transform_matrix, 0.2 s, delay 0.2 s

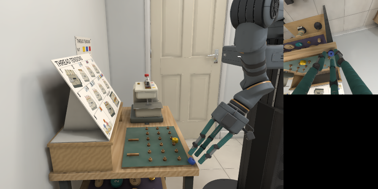R 363 276 37, 59 0 -81, -40 87 -29, 32. Base. Camera 561 832 413, -2 -96 -26, -100 2 -2
matrix: -0.702 -0.404 0.587 0.363 -0.497 0.868 0.004 0.276 -0.511 -0.289 -0.810 0.037; gripper: 0.032
base: 0.000 0.000 0.000

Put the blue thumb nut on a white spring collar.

matrix: -0.699 -0.402 0.592 0.374 -0.494 0.870 0.007 0.276 -0.518 -0.287 -0.806 0.022
